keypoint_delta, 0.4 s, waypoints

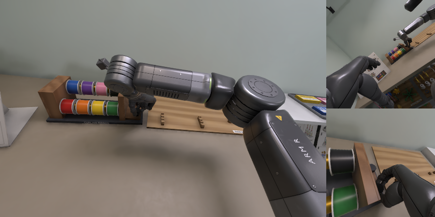R -59 329 424, -15 98 11, 59 0 81, 19, tips 7 30 123, 25 63 125, 6 65 125, -10 43 56, -22 42 51. L -323 107 -180, 2 87 50, -3 50 -87, 96, tips 15 12 123, 21 -106 124, 4 -106 125, -13 -107 122, -28 -104 102. Base. Head -24 20. Camera 1173, 8 59 81, 99 -13 0

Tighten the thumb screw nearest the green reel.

R500499501496501495503501506t501498500i500503500m500504500r500500500l501499500 L500500500 B500500500
